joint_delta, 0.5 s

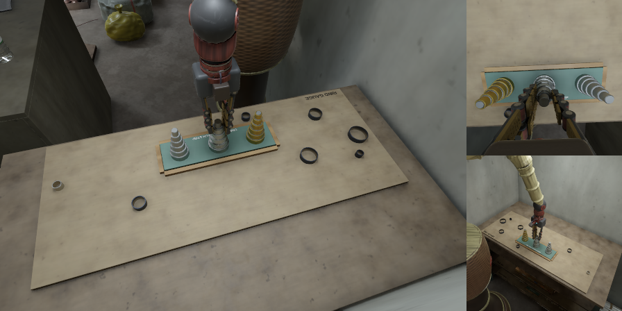R joints -22 24 43 89 0 23 -25, 514 197 117, 0 0 -100, 73 -68 0, 28. Torso joints 415. Camera 887 446 635, -50 -27 -83, -51 86 3

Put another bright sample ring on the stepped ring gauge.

R500501500500499500500511
